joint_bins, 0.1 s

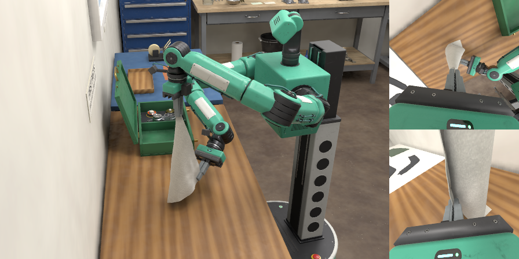R joints 90 -10 -102 92 -152 59 86, 551 315 111, 66 57 -50, 65 -76 0, 2. L joints 122 43 -96 79 -69 110 -10, 617 309 385, 0 -1 -100, -74 -67 1, 2. Torso joints 576. Base. Camera 912 1648 1064, -22 -85 -48, -97 26 -1

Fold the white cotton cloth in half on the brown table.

130 130 128 130 131 127 126 0 129 127 125 127 129 127 132 5 130 128 128 128
